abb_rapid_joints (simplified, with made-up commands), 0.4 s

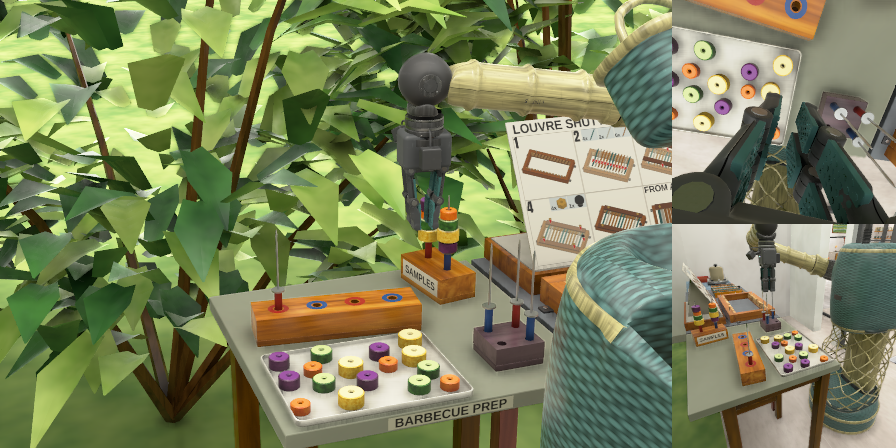R joints 108 22 94 99 108 98 -94, 668 79 262, 0 0 -100, -13 -99 0, 17. Torso joints 567. Camera -918 760 891, 89 -30 -35, -32 -95 -1
MoveAbsJ [108.5,21.6,94.2,98.6,108.5,98.0,-93.7], v10, fine, tool0;
g_MoveTo 16.9;
Set_torso [566.9];

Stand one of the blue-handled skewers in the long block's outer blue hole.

MoveAbsJ [109.0,31.6,92.0,105.8,108.8,97.2,-97.0], v300, fine, tool0;
